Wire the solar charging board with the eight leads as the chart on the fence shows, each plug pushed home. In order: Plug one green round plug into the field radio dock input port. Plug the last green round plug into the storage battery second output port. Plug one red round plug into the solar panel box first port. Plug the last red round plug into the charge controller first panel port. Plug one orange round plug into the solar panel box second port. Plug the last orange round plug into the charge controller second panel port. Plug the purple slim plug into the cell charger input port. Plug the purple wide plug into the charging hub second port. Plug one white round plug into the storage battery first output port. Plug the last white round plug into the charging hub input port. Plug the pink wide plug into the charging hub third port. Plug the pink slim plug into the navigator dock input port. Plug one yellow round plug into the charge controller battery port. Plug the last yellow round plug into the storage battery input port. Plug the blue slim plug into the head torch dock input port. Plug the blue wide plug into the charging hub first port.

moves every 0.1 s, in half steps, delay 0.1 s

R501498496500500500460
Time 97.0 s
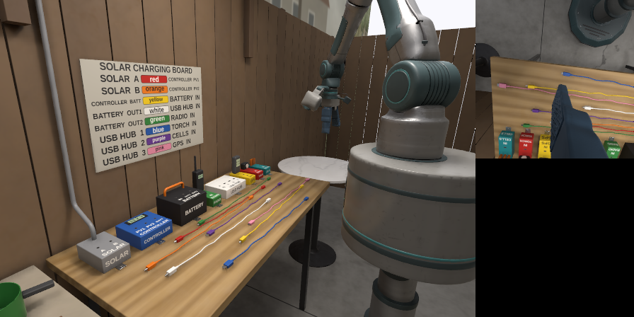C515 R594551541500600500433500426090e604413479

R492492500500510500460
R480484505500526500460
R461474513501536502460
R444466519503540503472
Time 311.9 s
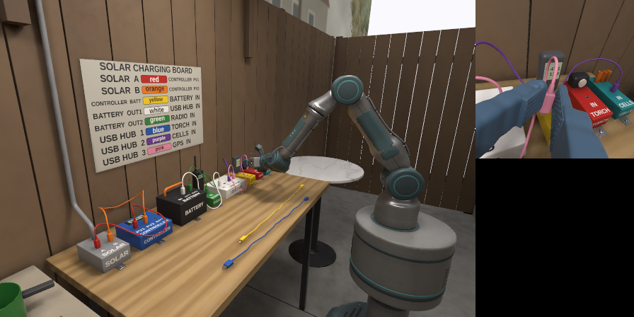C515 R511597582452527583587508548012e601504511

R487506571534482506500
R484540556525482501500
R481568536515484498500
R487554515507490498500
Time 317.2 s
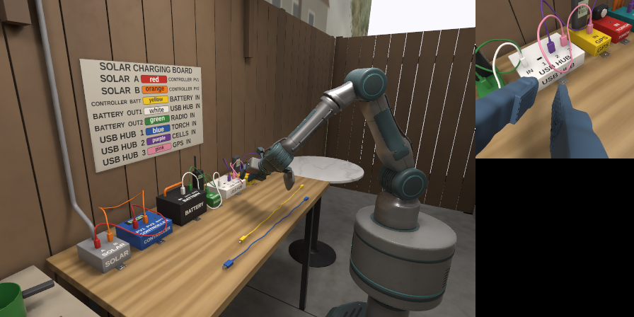C515 R510598527460557572591536522022e608499490

R492502408467520499500
R493502410468520497500
R494502415466520496500
R495500417466522494500
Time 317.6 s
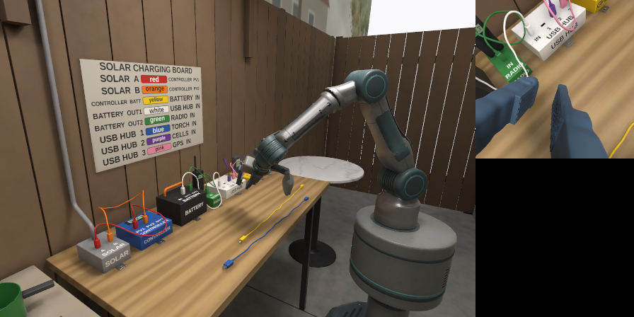C515 R507599507468572561592540500022e606501485

R495500424467522492500
R495502426467520490500
R497502430468518489500
R499500433468518487500
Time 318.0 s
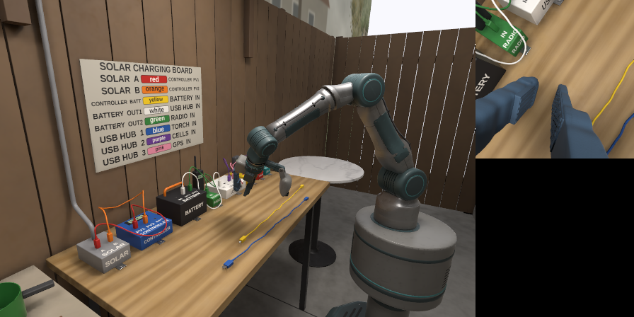C515 R505599490480586547592534478022e602504482

R498500437467518484500
R498500441468518482500
R499500448468516482500
R500500450468514482500
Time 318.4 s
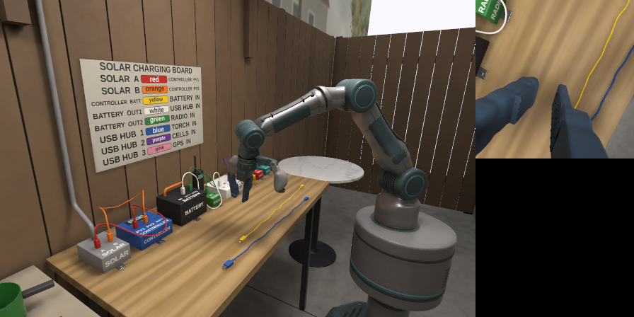C515 R504600476493596528590518460022e595509481

R500498456466512482500
R501498461466512480500
R501496467468512480500
R503498474468510480500
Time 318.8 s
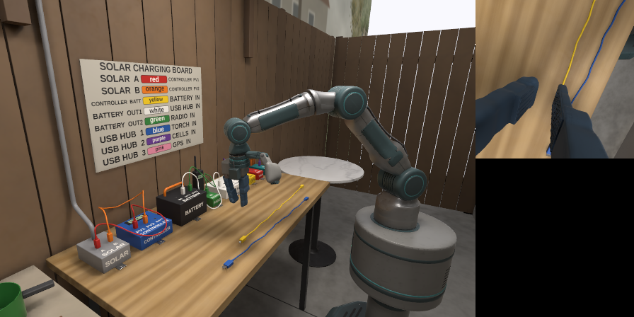C515 R503600464509600502586493449022e588514483

R505498483473508484500
hold
R502496499
hold
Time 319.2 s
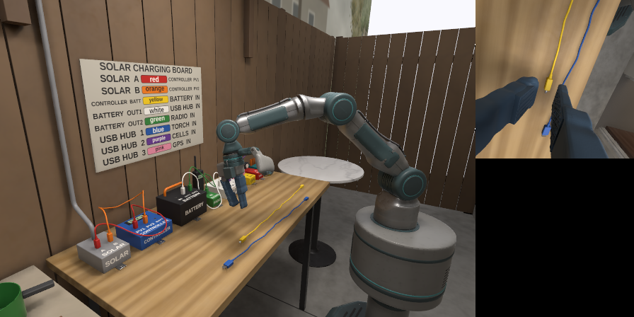C515 R503600461520597484581475447022e583519485

hold
B499504500
B497515500
B495527500
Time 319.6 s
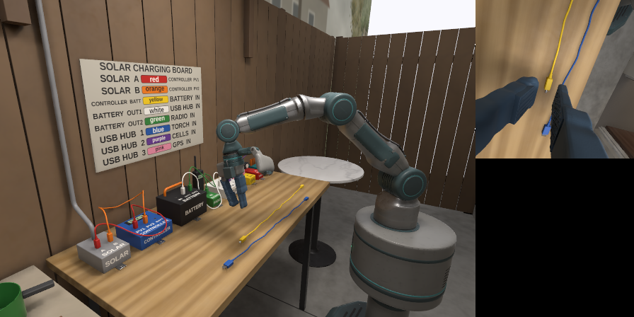C515 R503600460519597484581475447022e583519485

B495532500
B496524500
hold
hold
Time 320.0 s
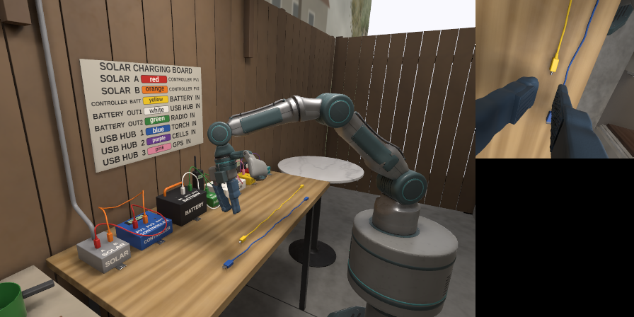C515 R497600451519597484581475447022e577519476

hold
hold
hold
hold
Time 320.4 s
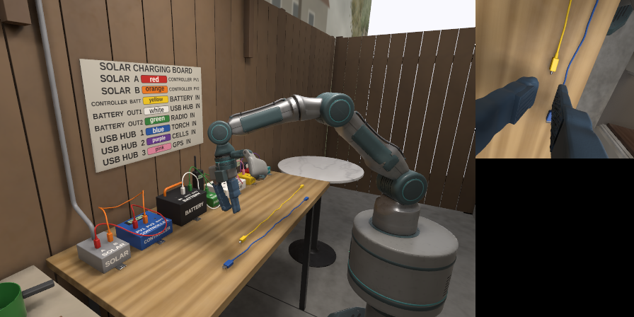C515 R497600451519597484581475447022e577519476

hold
R520534502
R539570503
R549590504
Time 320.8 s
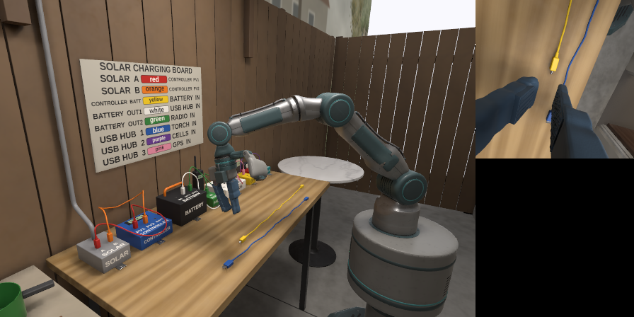C515 R498602451519597484581475447022e578518476

R547584503499498502500
R532572505
R517552507
R507536506
